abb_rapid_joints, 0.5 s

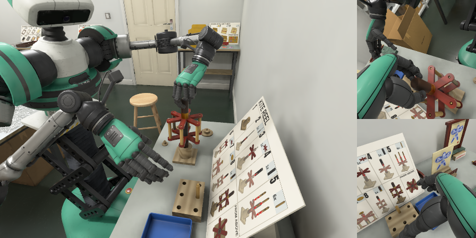R joints 28 43 -14 133 -154 85 -89, 526 -193 224, 42 51 -75, 77 -64 -1, 96, tips 15 -12 123, 21 106 124, 4 106 125, -13 107 122, -28 104 102. L joints 100 31 -81 76 123 -87 -68, 512 54 249, -1 1 -100, 41 91 0, 22, tips 16 -28 125, 24 -67 125, 6 -64 125, -10 -40 66, -21 -39 59. Torso joints 219. Base. Camera 722 -513 549, -33 79 -52, 93 37 -3
T_ROB_R: MoveAbsJ [28.2,43.0,-13.5,133.1,-153.9,85.4,-89.0], vmax, fine, tool0;
T_ROB_R: g_MoveTo 96.0;
T_ROB_R: Set_thumb [14.9,-12.0,123.1];
T_ROB_R: Set_index [21.1,105.7,124.2];
T_ROB_R: Set_middle [3.9,106.3,125.3];
T_ROB_R: Set_ring [-12.6,106.7,121.6];
T_ROB_R: Set_little [-28.1,104.4,102.2];
T_ROB_L: MoveAbsJ [100.3,31.3,-80.5,75.9,123.2,-86.8,-67.5], vmax, fine, tool0;
T_ROB_L: g_MoveTo 22.4;
T_ROB_L: Set_thumb [15.6,-28.0,124.7];
T_ROB_L: Set_index [23.9,-66.6,125.4];
T_ROB_L: Set_middle [6.2,-64.1,125.4];
T_ROB_L: Set_ring [-9.9,-40.1,66.0];
T_ROB_L: Set_little [-21.0,-39.4,59.4];
Set_torso [219.1];
Set_base [0.0,0.0,0.0];

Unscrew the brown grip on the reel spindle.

T_ROB_R: MoveAbsJ [28.0,43.0,-13.6,133.1,-154.0,85.3,-88.9], vmax, fine, tool0;
T_ROB_L: MoveAbsJ [101.3,34.1,-82.2,79.9,122.8,-81.9,-61.1], vmax, fine, tool0;
T_ROB_L: g_MoveTo 5.4;
T_ROB_L: Set_thumb [15.7,-38.1,122.3];
T_ROB_L: Set_index [22.9,-60.9,124.4];
T_ROB_L: Set_middle [6.2,-59.1,124.0];
T_ROB_L: Set_ring [-9.8,-40.1,60.7];
T_ROB_L: Set_little [-20.2,-39.4,55.1];
Set_base [0.0,0.2,0.0];
